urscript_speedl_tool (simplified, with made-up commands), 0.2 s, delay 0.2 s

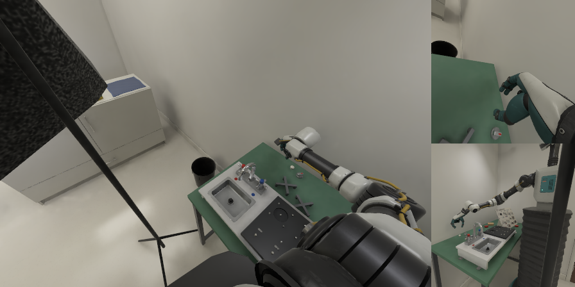R 355 634 585, 10 100 0, 0 0 100, 43, tips 15 18 124, 23 76 125, 6 76 125, -10 40 66, -21 39 60. Base. Head -30 44. Camera 1569, 0 70 72, 100 0 0

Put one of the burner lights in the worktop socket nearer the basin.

speedl(in_tool([-0.120, 0.030, 0.131, 0.04, 0.18, 0.51]), a=5)
rq_move(141)
set_thumb([0.000, 0.000, 0.000])
set_index([0.000, 0.000, 0.000])
set_middle([0.000, 0.000, 0.000])
set_ring([0.000, 0.000, 0.000])
set_little([0.000, 0.000, 0.000])
set_base([0.000, 0.000, 0.00])
set_head([0.00, 0.00])
